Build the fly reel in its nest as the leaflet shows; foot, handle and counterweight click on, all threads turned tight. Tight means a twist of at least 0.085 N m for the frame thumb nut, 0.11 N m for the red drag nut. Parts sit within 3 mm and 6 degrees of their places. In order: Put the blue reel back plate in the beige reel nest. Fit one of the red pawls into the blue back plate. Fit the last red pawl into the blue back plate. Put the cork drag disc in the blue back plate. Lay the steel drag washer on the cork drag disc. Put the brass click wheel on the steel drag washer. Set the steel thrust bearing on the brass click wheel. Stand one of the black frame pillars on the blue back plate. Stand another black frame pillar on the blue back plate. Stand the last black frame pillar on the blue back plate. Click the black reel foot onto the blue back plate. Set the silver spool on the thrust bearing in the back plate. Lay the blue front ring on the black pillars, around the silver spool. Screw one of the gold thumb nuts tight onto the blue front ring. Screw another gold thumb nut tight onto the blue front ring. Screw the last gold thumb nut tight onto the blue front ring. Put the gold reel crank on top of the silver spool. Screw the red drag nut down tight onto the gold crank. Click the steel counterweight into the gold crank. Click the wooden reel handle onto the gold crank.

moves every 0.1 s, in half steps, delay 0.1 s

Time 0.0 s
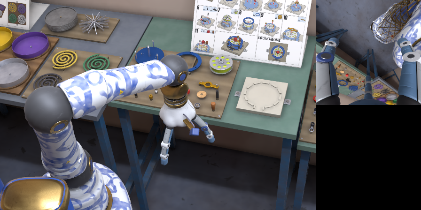C546 R485772477500600499400500505142t500418647i571541647m429541647e424686429

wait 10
B503498500
B512493500
B523486500
B533480500
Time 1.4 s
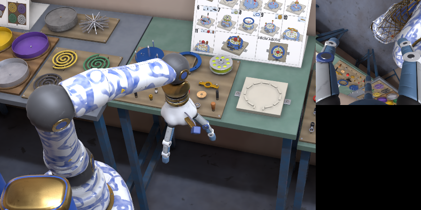C546 R487772480500600500400500505142t500418647i571541647m429541647e426686430

B539476499
B544474499
B543474500
B539476500
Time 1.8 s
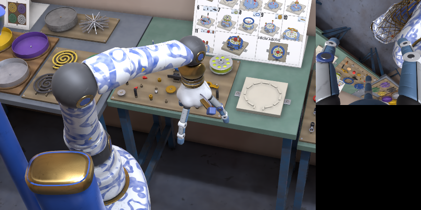C546 R497772494500600499400500505142t500418647i571541647m429541647e436686445

B531481500
B522487500
hold
hold
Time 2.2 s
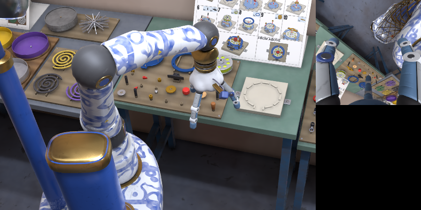C546 R506773508500600499400500505142t500418647i571541647m429541647e444686458

hold
hold
hold
hold
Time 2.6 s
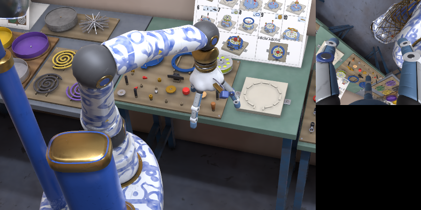C546 R506772507500600499400500505142t500418647i571541647m429541647e445686459

R493500509500504500500
R488500525500510500500
R474500546500518500500
R464500567500526500500
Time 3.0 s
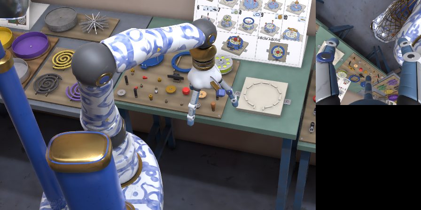C546 R504772511500600499401500510142t500418647i571541647m429541647e445686460

R455500584502534500500
R448500594502538500500
R446500598502538500500
R445500602502538500500
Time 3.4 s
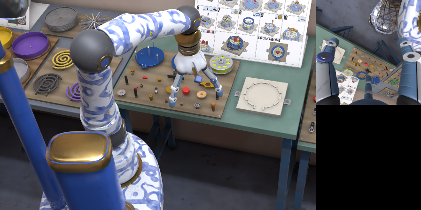C546 R494773528500600499406501534142t500418647i571541647m429541647e443683469

R445500600502540502500
R443500600502540502500
R445500600502540502500
R445500600504538500500
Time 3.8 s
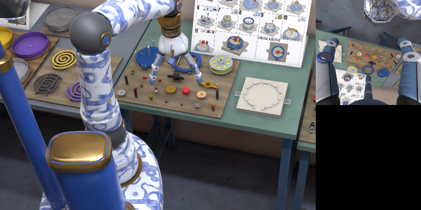C546 R483773548500600499419501559142t500418647i571541647m429541647e442682483

R450500592504536500500
R457500579504532500500
R469500558502522502500
R481500537502514502500
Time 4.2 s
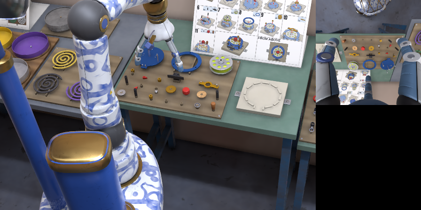C546 R473773566501600499436501577142t500418647i571541647m429541647e439683496

R491498517
hold
hold
hold
hold
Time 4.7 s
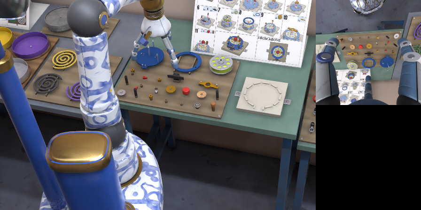C546 R471773569500600500440500580142t500418647i571541647m429541647e438683500

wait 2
R500504504500502500500t500505500i495497500m505497500
R497508512500506500500t500511500i491495500m509495500
R494514524500512500500t500512500i490494500m510494500
R493520534500516500500t500510500i491495500m509495500
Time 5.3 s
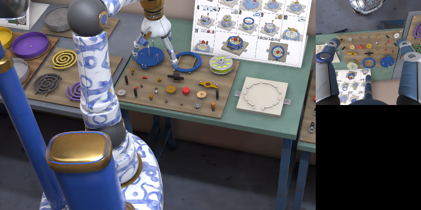C546 R471774570500600500441500581137t500423647i566538647m434538647e438683501

R490526541500518500500t500507500i491495500m509495500
R490530547500522500500t500505500i491495500m509495500
R488530549502522500500t500505500i491495500m509495500
R488532549502524500500t500506500i491495500m509495500
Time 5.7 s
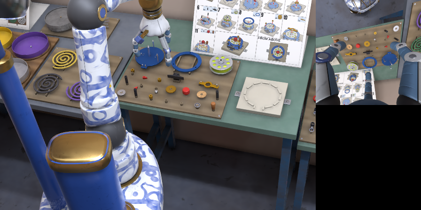C546 R469779579500600499452500588112t500434647i555532647m445532647e436686511

R488530549502524500500t500507500i491494500m509495500
R490530549500522500500t500508500i491494500m509494500
R490530549500522500500t500508500i490494499m510494499e483526553
R490532549502524500500t500508499i490494494m510494495
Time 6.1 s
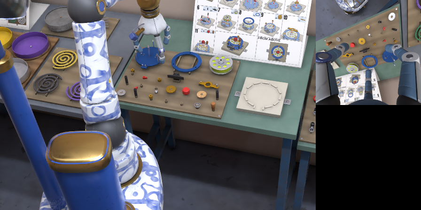C546 R467786589500600499468501595091t500442647i545525647m455526647e434690522

R488532549502524500500t500508500i489494491m510494491
R488530549502522500500t500508500i489494487m511494487
R488530549502522500500t500510495i490495490m510494490
R488530549502522500500t500512491i491495494m510495494
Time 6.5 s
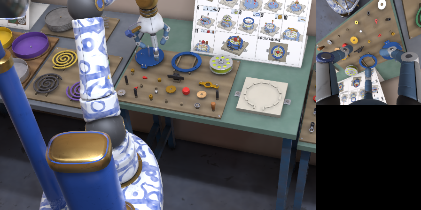C546 R464792598500600499482501598067t500451647i533519640m467519641e431697532

R490530549502522500500t500512488i491495498m509495498
R490530547502522500500t500512490i490494499m509495499
R488530547502524500500t500510494i496497500m505497500
R488532549502524500500t500507497i496497500m505497500
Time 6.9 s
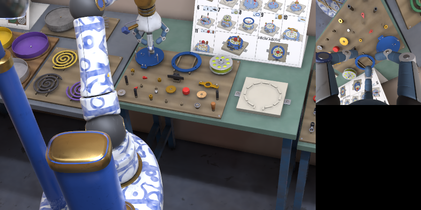C546 R462799609500600500500500600037t500467635i520512633m479512633e430704542

R490532549502522500500t500505499i497498500m504498500
R490530549500522500500t500505500
R490530549500522500500t500505500
R490530549502522500500t500506500
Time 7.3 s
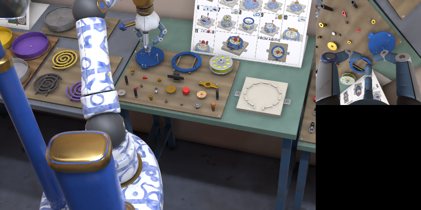C546 R459806619500600499517501598025t500475632i516509632m485509633e429713550

R490528543502522500500t500505500
R491524537502518500500t500502500
R494518528502512500500t500502499i496498498m504497498
R497510516502508500500t500502500i499500500m500499500
